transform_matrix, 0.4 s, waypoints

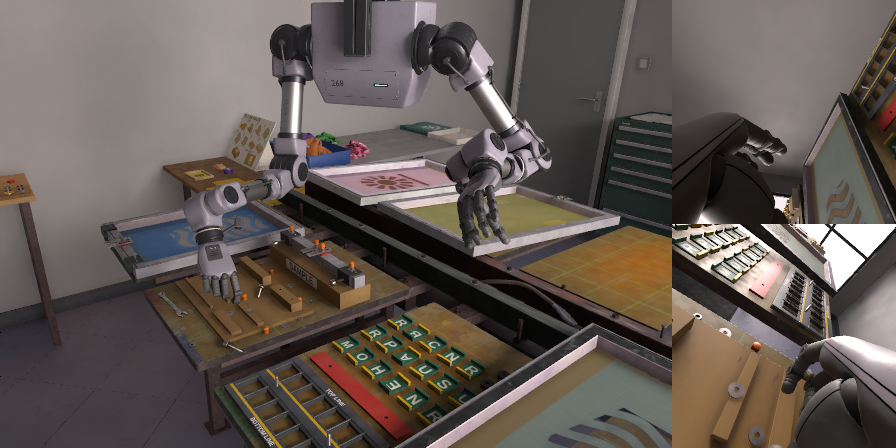R 494 -159 50, 0 0 -100, 62 78 0, 30, tips 15 16 109, 24 77 110, 5 44 74, -11 40 66, -27 37 59. L 427 414 282, 42 53 -74, -90 36 -26, 96, tips 15 12 123, 26 -105 124, 5 -106 125, -16 -106 122, -40 -102 103. Base. Camera 1366 548 668, -84 -40 -36, -43 90 0
right matrix: -0.781 0.624 -0.003 0.494 0.624 0.781 0.003 -0.159 0.004 0.000 -1.000 0.050; gripper: 0.030; thumb: 0.015 0.016 0.109; index: 0.024 0.077 0.110; middle: 0.005 0.044 0.074; ring: -0.011 0.040 0.066; little: -0.027 0.037 0.059
left matrix: -0.130 -0.897 0.423 0.427 -0.768 0.361 0.529 0.414 -0.627 -0.256 -0.736 0.282; gripper: 0.096; thumb: 0.015 0.012 0.123; index: 0.026 -0.105 0.124; middle: 0.005 -0.106 0.125; ring: -0.016 -0.106 0.122; little: -0.040 -0.102 0.103
base: 0.000 0.000 0.000

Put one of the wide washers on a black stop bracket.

right matrix: -0.779 0.627 -0.002 0.494 0.627 0.779 0.006 -0.159 0.005 0.004 -1.000 0.044; thumb: 0.015 0.017 0.109; index: 0.024 0.076 0.110; little: -0.028 0.037 0.058
left matrix: -0.131 -0.897 0.423 0.427 -0.769 0.361 0.528 0.414 -0.626 -0.256 -0.737 0.282
